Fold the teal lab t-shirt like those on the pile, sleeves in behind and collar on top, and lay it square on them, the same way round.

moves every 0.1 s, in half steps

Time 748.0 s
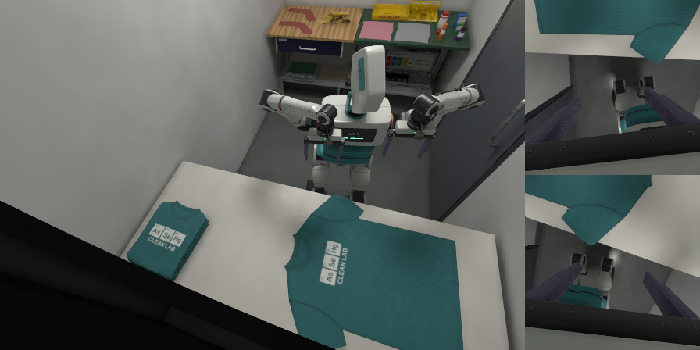C554 R538741437500600500401500516128e484692487 L618730427500600500401500516128e680688461

hold
R500496500 L500496500
R500488500e500488500 L500488500e500488500
R500476500e500474500 L500476500e500474500
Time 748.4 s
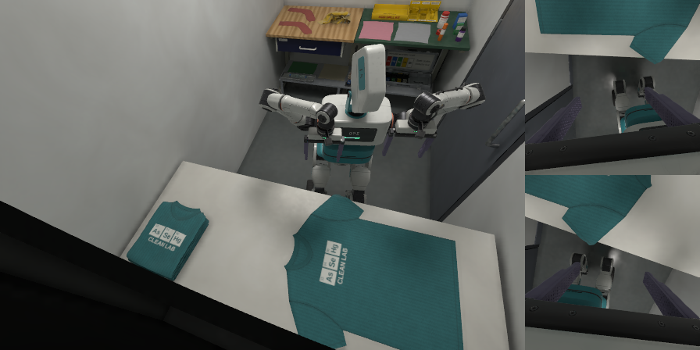C554 R538739437500600500401500516128e485691487 L618728427500600500401500516128e680688461

R500464500e500464500 L500464500e500464500
R500456500e500460500 L500456500e498460499
R500450500e503458499 L500450500e497458501
R500454500e503458499 L500456500e497458501
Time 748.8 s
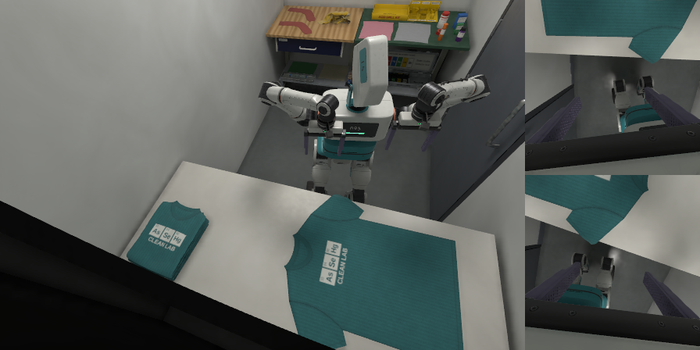C554 R538729437500600500401500516128e485682487 L618718427500600500401500516128e679679461

R500460500e500460500 L500460500e500460500
R500462500e500460500 L500462500e500460500
R500460500e500460500 L500460500e500460500
R500460500e500460500 L500458500e500460500
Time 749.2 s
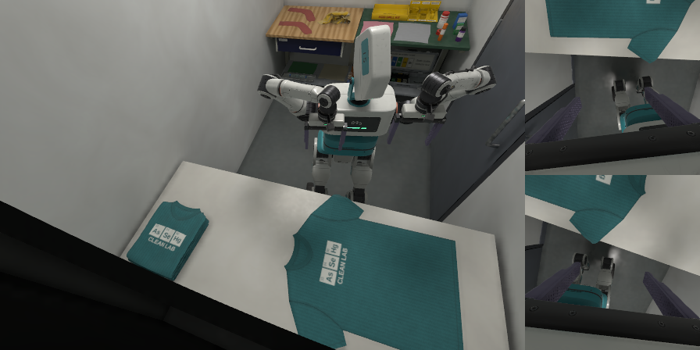C554 R538720437500600500401500516128e485673487 L618709427500600500401500516128e679670461

R500462500e500460500 L500462500e501460498
R500460500e500460500 L500460500e500460500
R500462500e500460500 L500462500e500460500
R502460501e500460500 L500460500e500460500
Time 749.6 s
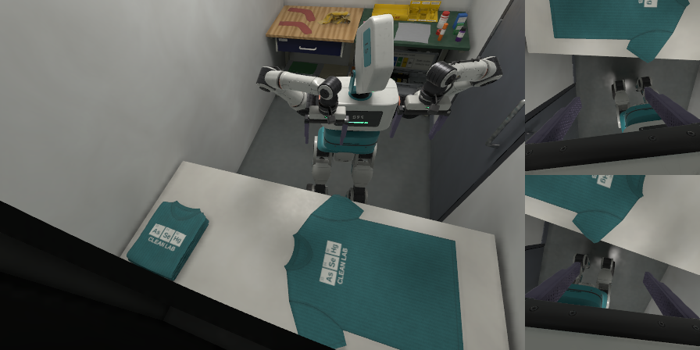C554 R538711437500600500401500516128e485664487 L618700427500600500401500516128e679661461

R500460500e500460500 L500460500e500460500
R500462500e500460500 L500460500e500460500
R500462500e500460500 L500462500e500460500
R500462500e498460499 L500462500e500460500
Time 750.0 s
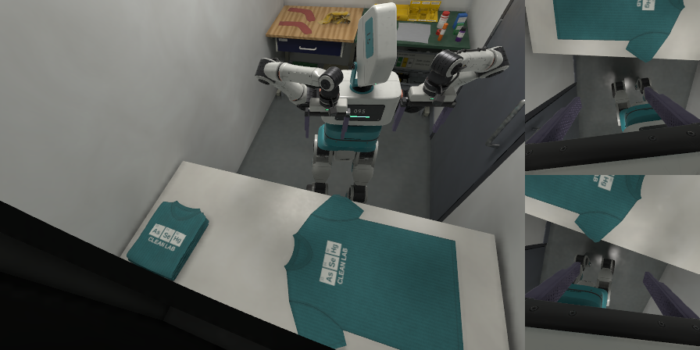C554 R538702437500600500401500516128e485655487 L618691427500600500401500516128e679652461

R500468500e497462501 L500468500e503462499
R500480500e496470500 L500480500e505470498
hold
R500498500
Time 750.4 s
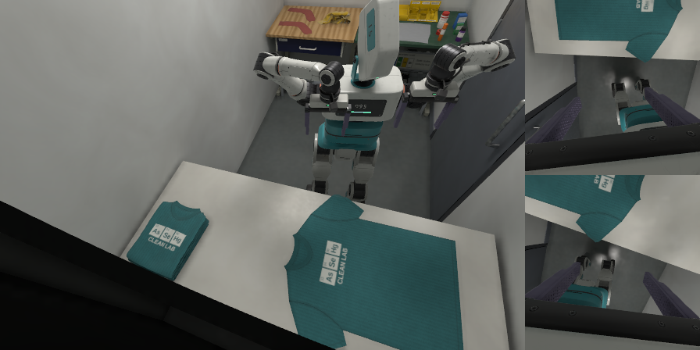C554 R538699437500600500401500516128e484649486 L618688427500600500401500516128e680646461

hold
hold
hold
R488500496499502502500
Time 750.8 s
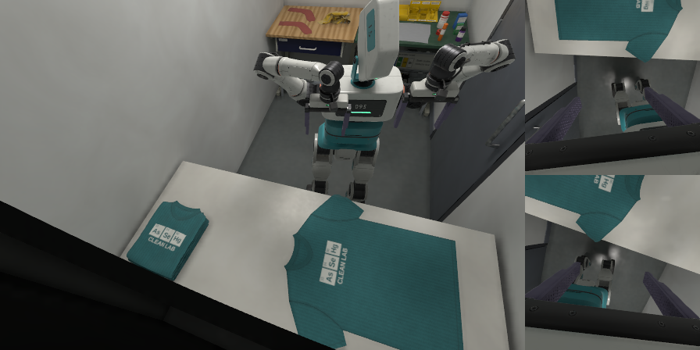C554 R538699437500600500401500516128e484649487 L618688427500600500401500516128e680646461

R473500491496506503500
R457500487495510502500
R445502485494512503500
R430504479493514505500e475512523
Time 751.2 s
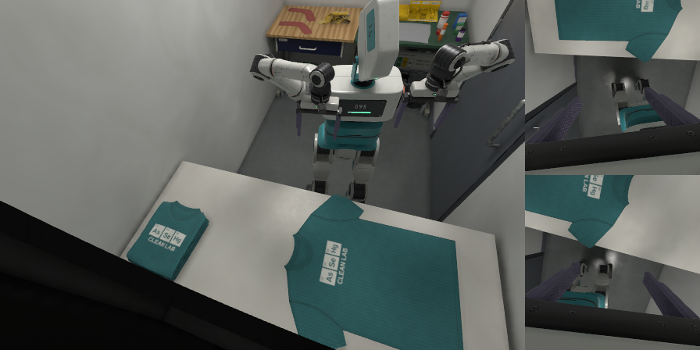C554 R528699434497600496403498524128e480651489 L618688427500600500401500516128e680646461

R420502476492518507500
R412502474489520508500
R406502473488520510500
R406502473488520510500e473518522
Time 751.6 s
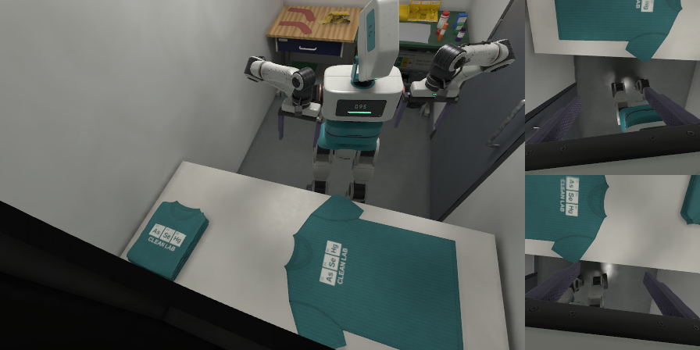C554 R508700429491599489408496538128e473656494 L618688427500600500401500516128e680646461

R406502473489522508500e477516522
R407502474489522508500e477520518
R407502472488520510500e475528509
R407502472488520510500e474532502
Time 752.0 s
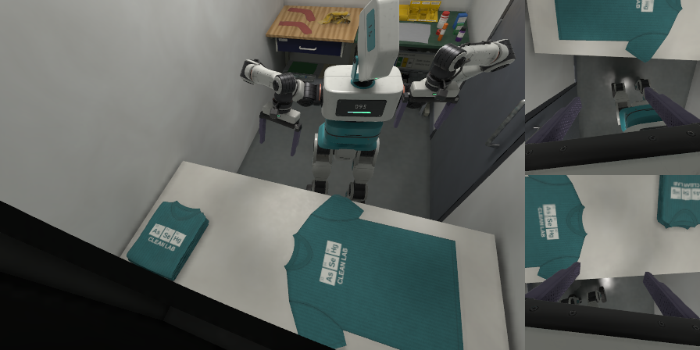C554 R487700423483597483415494553128e468661497 L618688427500600500401500516128e680646461

R406504473489520508500
R406502473489520508500
R406502473488522510500
R407502474488522510500
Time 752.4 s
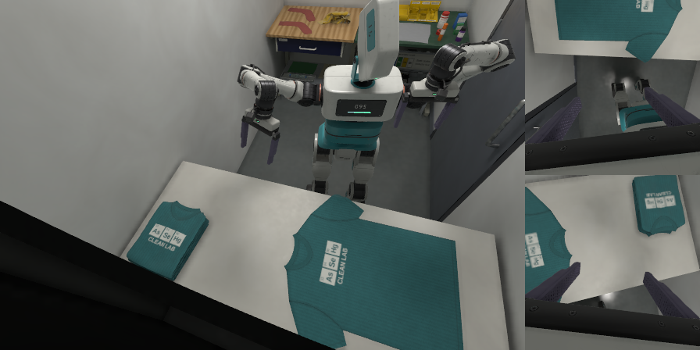C554 R466701417474594479426495567128e464666498 L618688427500600500401500516128e680646461

R407502474489520508500
R406502473489520508500
R406502473488520510500
R409502475488520510500
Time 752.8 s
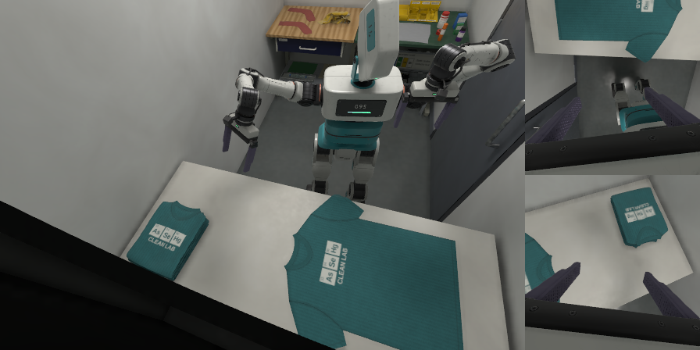C554 R445701412465591476437497578128e462670497 L618688427500600500401500516128e680646461

R414502478489520508500
R427500480490516506500
R439500482492512507500
R455500488493510505500
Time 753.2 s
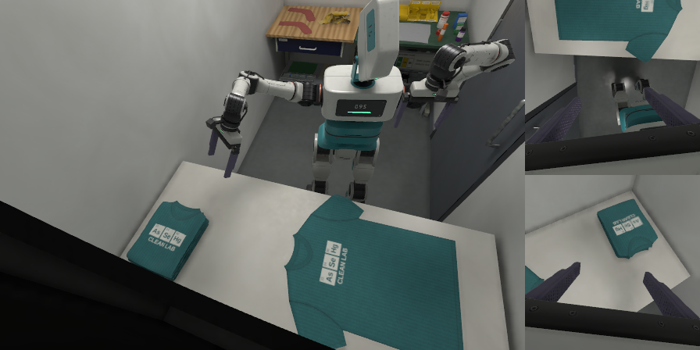C554 R429702408459587475447499585128e462671495 L618688427500600500401500516128e680646461

R469500491495508504500
R485500494
R496498498
hold
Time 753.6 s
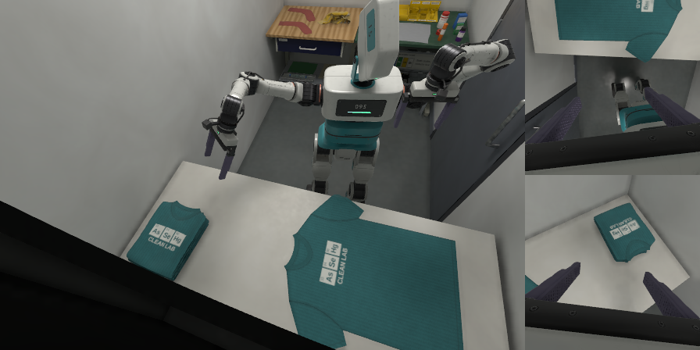C554 R426702407457587475449500586128e462672494 L618688427500600500401500516128e680646461

hold
B501500499
B510500489
B524499472
R497504496 L497502494 B538499456
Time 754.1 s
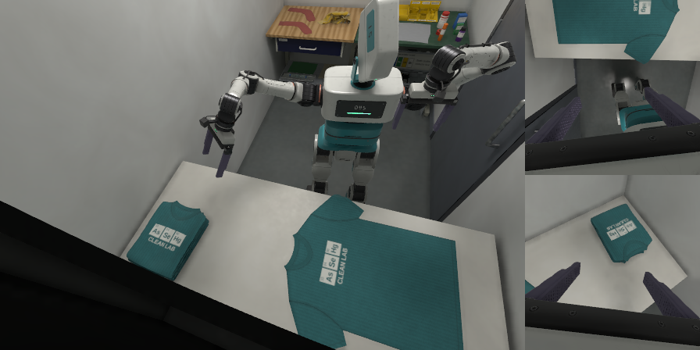C554 R422701410455586476452500588128e460672494 L614687422499600499402500520128e677646453

R493508496 L493502492 B544498449
B540498454
B527499468
R504496505
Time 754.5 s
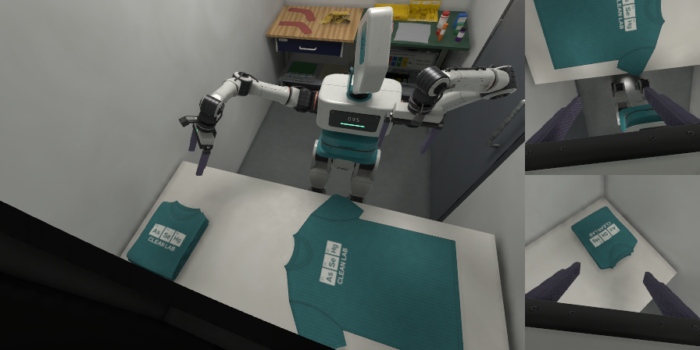C554 R404702416453587482464500593128e454672496 L596688402500600501405500533128e664646425

R508494502 L508498506
L506498505
hold
hold
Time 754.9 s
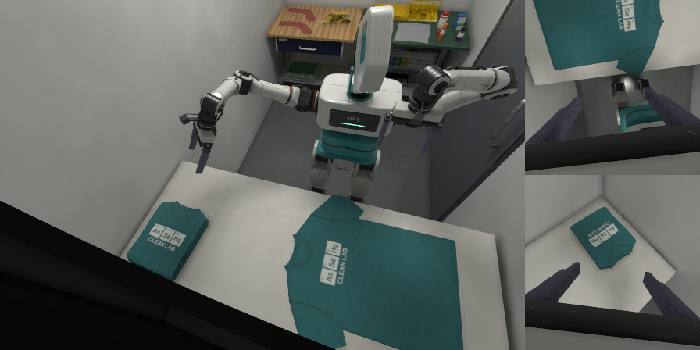C554 R405701416453586482464500593128e455672496 L597688403500600500405500533128e664646426

hold
hold
hold
hold
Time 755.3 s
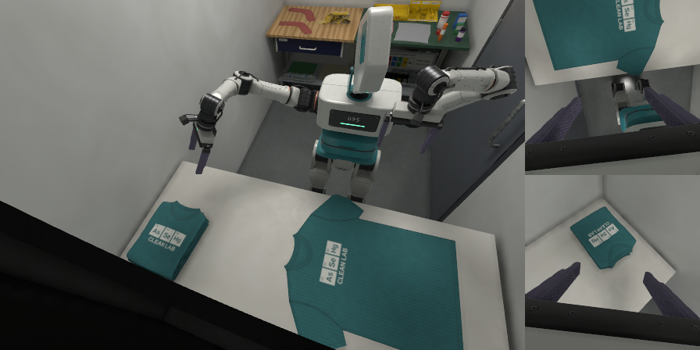C554 R405702416453586482464500593128e455672496 L597688403500600500405500533128e664646425

R511508497501502498494 L505508494500504500494e507512486
R522516493499504497489 L514518487500508500489e516524474
R535524489500506496500 L523528478500512500500e523530474
R544530489501508494487 L527536474500518500483e528530481
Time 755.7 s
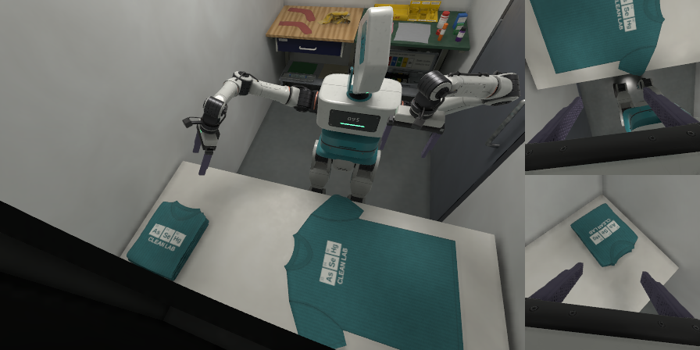C554 R410705415454587484467500594117e454672495 L600691400500600500407500538117e667650421

R555538486499508493500 L534546468500522500500
R566546482500510491494 L542554463500526500495
R576554479501512489500 L546562454500530500500
R583558475501514489495 L551568450500532500494
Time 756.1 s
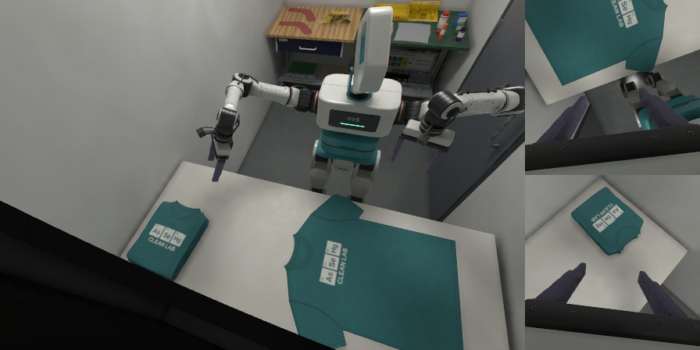C554 R424715411458590487475502597106e454673492 L609703391500600500417500556106e675660417

R584560476500514487500 L553570451500532500500e542550488
R584560478500514487494 L552568453498532499495
R584558478500514487500e510496467 L550568452498532499500
R584558476500514487495e512496464 L551568450500532500495
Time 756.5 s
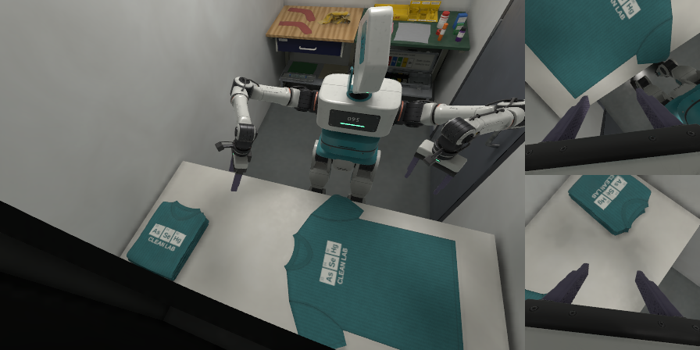C554 R442728406466594492486504599095e456673485 L620718381499600500433500574095e684671414

R584558476499514488500e511500461 L554568449500532500500
R584560476499514488494e512504459 L553568451498534499494
R584560476500514487500e514506455 L550568452498534499500
R583558475500512487495e515508454 L550568452498532499495
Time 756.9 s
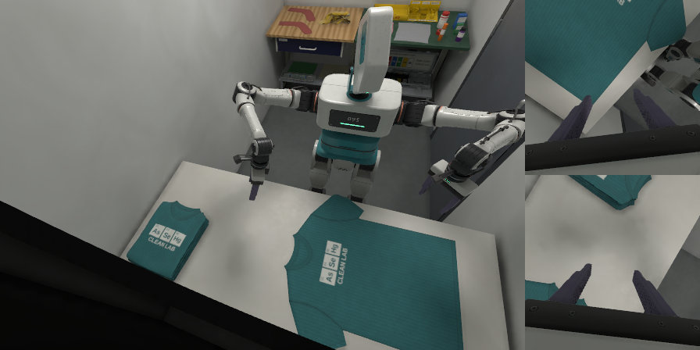C554 R461741400473596495498504600084e459673476 L631734369500600501454499589084e690681414

R585558475499512488500e518510453 L551568450498532499500
R584558476499514488494e520512452 L553568451498534499494
R584558476500514487500e523512451 L553568451500534500500
R583558475500514487500 L551568450500532500497
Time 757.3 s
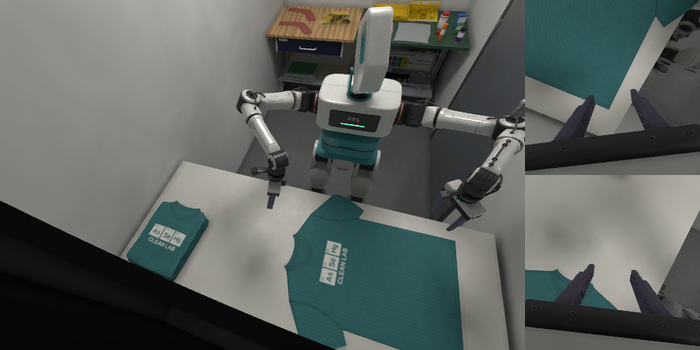C554 R480754395481598498508504600073e464675465 L643749358500600501478499598073e693689413

R584558474499514488500 L551568450498532499500
R585558475499514488500 L551568450498534499500
R584558476499514488500 L551570450497534501500
R583558475499514488497 L551568450497532501500e494514490
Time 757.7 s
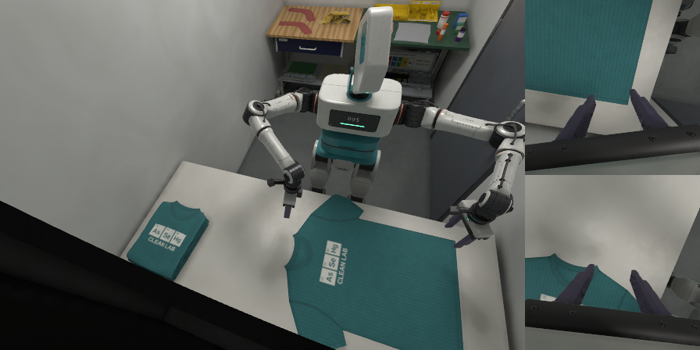C554 R498767389489599500520502598073e470681453 L654764347500600501503499600070e693694411

R577554477499512488500 L548562455498530499500
R571548481499510488500 L542556459498528499500
R560540484498510490500 L535548464498524499500
R549532485499508493500 L529538470498520499500
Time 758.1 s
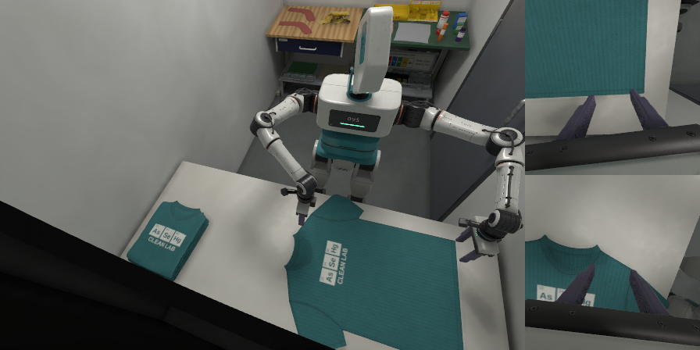C554 R514778385497600501529500596070e477687444 L664777338500600501524499597070e689697407

R536524487498506495500 L522528480498514499500
R526518493 L515520485497510501500
R513508496499502497500e510498494 L506510492
Re505494498
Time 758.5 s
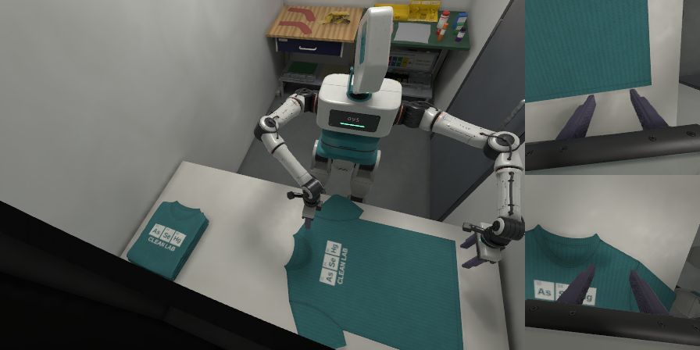C554 R520782383500600500532500595070e480689441 L667782335500600500532500595070e688699405

L500500500
hold
R500502500 L500502500
R500512500 L500510500
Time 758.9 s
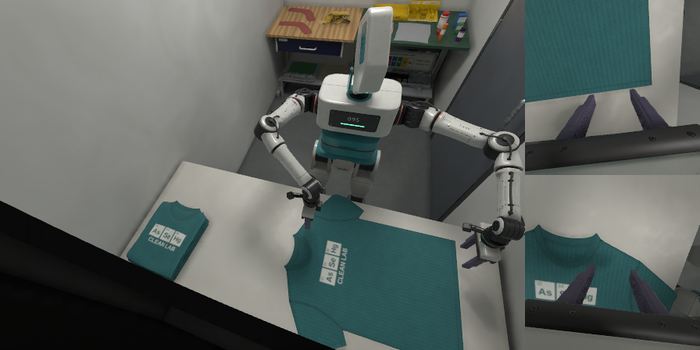C554 R520782383500600500532500595070e480689441 L667782335500600499532501595070e688699406

R499522502 L499522502
R501534503 L498534504
R502542501 L498542504501500498500
R500546500499498502500 L498546504
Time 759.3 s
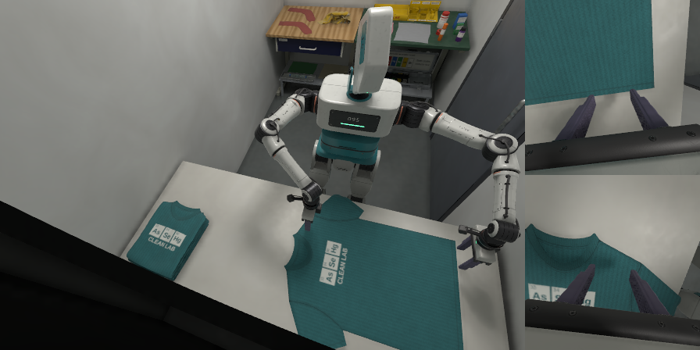C554 R520789383500600500532500595070e480693440 L667789335500600500532500595070e687702405

R499548502 L496546503
R502546501 L498546504500498500500
R502544501 L498544504
R500536500 L496536503
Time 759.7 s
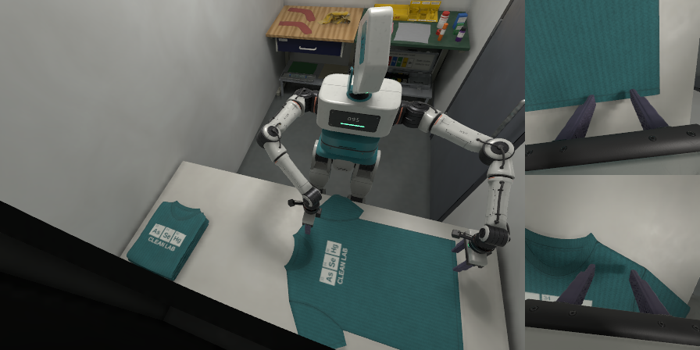C554 R520799383500600500531500595070e482698438 L666799336501600500531500595070e686706403

R499526502 L496526503
R499514502 L499514502
R500504500
hold
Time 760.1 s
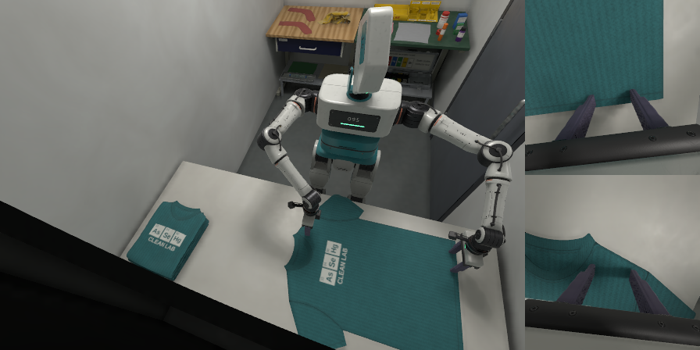C554 R520803383500600500531500595070e482700437 L666803336501600500531500595070e686707403

hold
R500502500 L501500498
R500504500 L500502500
R500506500 L500504500
R500506500 L500504500
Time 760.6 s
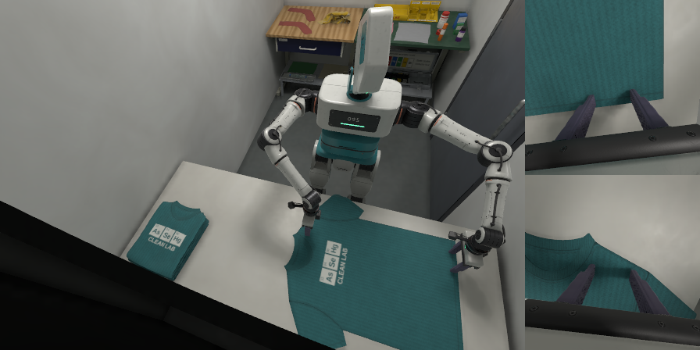C554 R520804383500600500531500595070e482701437 L666803336501600500531500595070e686707403

R500506500
R500506500 L500502500
R500506500 L500504500
R500506500
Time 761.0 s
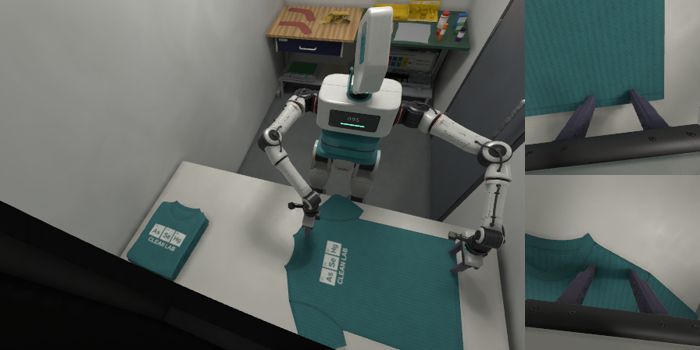C554 R520805383500600500531500595070e482702437 L666804336501600500531500595070e685708403

R500506500 L500502500
R500506500 L500504500
R500506500
R500506500 L500502500
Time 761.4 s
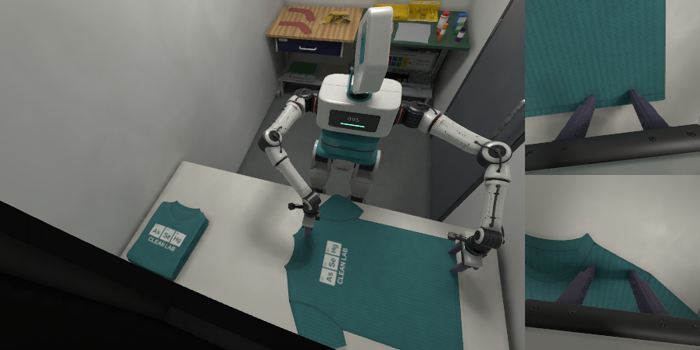C554 R520806383500600500531500595070e482702437 L666805336501600500531500595070e685708402

R500506500 L500502500
L500504500
L500504500
hold
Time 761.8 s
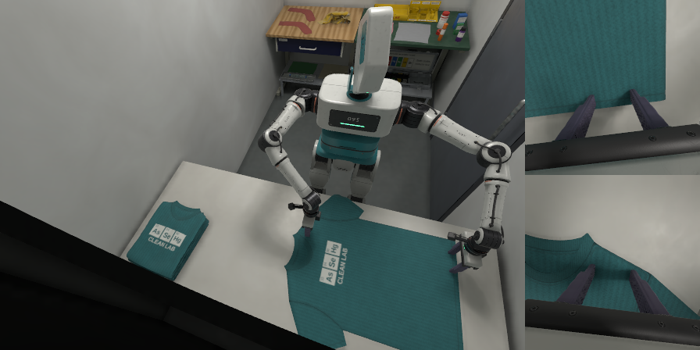C554 R520806383500600500531500595070e482702437 L666805336501600500531500595070e685708402

L500502500
hold
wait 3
L500504500
hold
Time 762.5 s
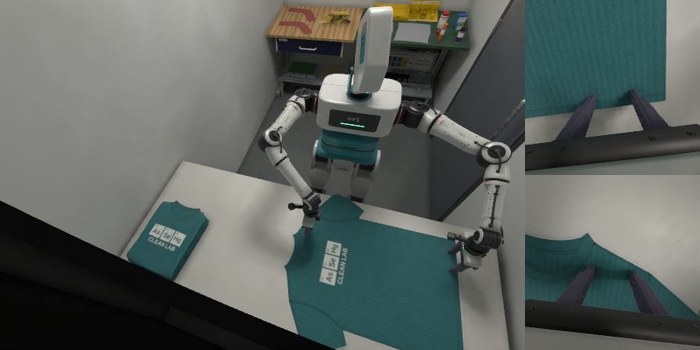C554 R520806383500600500531500595070e482703437 L666806336501600500531500595070e685708402

L499504497
R500508500 L499504497
L500504500
R500506500 L500504500
L500506500
hold
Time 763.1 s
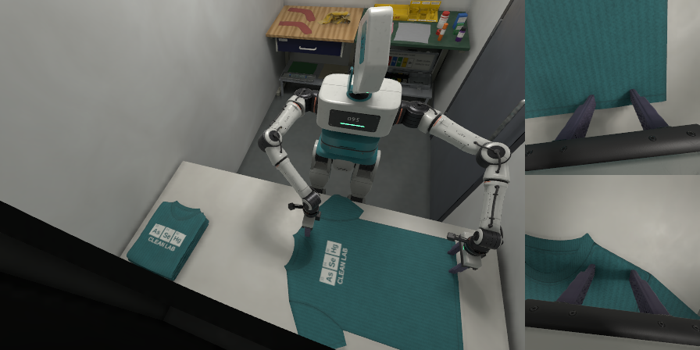C554 R520806383500600500531500595070e482703437 L666806336501600500531500595070e685709402

L500506500
hold
R500508500
L500508500
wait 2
R500508500500498500494 L500508500502500501494
hold
R500508500500500500500 L500506500
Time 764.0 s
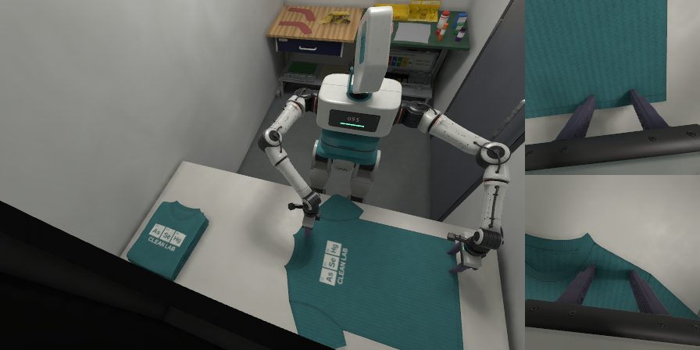C554 R520806383500600500530500595070e482703437 L666806336500600500531500595070e685709402

hold
R500506500 L502508501
hold
R500508500500500500494 L502508501501500498494
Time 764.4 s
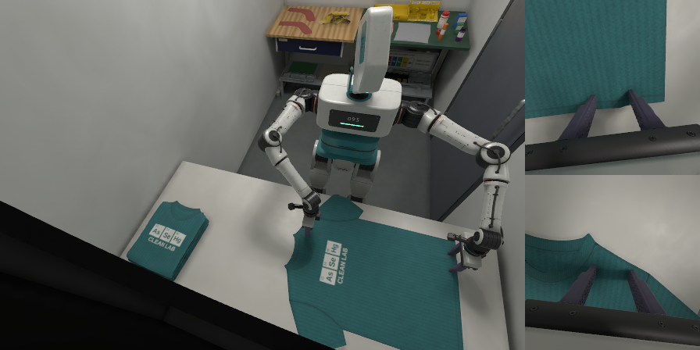C554 R520806383500600500531500595064e482703437 L666806336500600500531500595064e685709402

hold
L501510503
hold
R500506500502500501494 L502508501502500501494
